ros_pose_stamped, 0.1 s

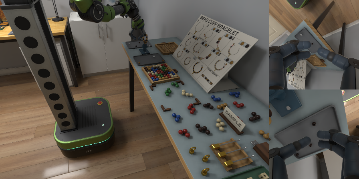R 509 119 857, -4 6 -100, -94 35 6, 12, tips 0 -15 130, 12 14 131, -12 14 131. L 473 343 961, 0 -50 -87, 71 61 -35, 13, tips 0 15 130, 12 -15 131, -12 -14 131. Base. Camera 190 -990 1308, 20 75 -63, 97 -26 0
right_pose: {position: {x: 0.5091, y: 0.1185, z: 0.8570}, orientation: {x: -0.569, y: 0.821, z: 0.037, w: 0.003}}
right_gripper: {position: 0.0121}
right_thumb: {thumb_x: 0.0000, thumb_y: -0.0151, thumb_z: 0.1295}
right_index: {index_x: 0.0115, index_y: 0.0139, index_z: 0.1309}
right_middle: {middle_x: -0.0115, middle_y: 0.0144, middle_z: 0.1309}
left_pose: {position: {x: 0.4735, y: 0.3432, z: 0.9612}, orientation: {x: 0.370, y: 0.892, z: -0.239, w: 0.098}}
left_gripper: {position: 0.0125}
left_thumb: {thumb_x: 0.0000, thumb_y: 0.0153, thumb_z: 0.1296}
left_index: {index_x: 0.0115, index_y: -0.0146, index_z: 0.1312}
left_middle: {middle_x: -0.0115, middle_y: -0.0140, middle_z: 0.1306}
base: {forward: 0.0000, left: 0.0000, turn_left: 0.000}

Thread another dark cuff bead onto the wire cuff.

right_pose: {position: {x: 0.5031, y: 0.1144, z: 0.8314}, orientation: {x: -0.575, y: 0.818, z: 0.013, w: -0.003}}
right_thumb: {thumb_x: 0.0000, thumb_y: -0.0146, thumb_z: 0.1294}
right_index: {index_x: 0.0115, index_y: 0.0143, index_z: 0.1308}
right_middle: {middle_x: -0.0115, middle_y: 0.0147, middle_z: 0.1311}
left_pose: {position: {x: 0.4737, y: 0.3432, z: 0.9611}, orientation: {x: 0.370, y: 0.892, z: -0.239, w: 0.098}}
left_gripper: {position: 0.0122}
left_thumb: {thumb_x: 0.0000, thumb_y: 0.0154, thumb_z: 0.1296}
left_index: {index_x: 0.0115, index_y: -0.0149, index_z: 0.1312}
left_middle: {middle_x: -0.0115, middle_y: -0.0137, middle_z: 0.1309}
base: {forward: 0.0001, left: 0.0000, turn_left: 0.000}
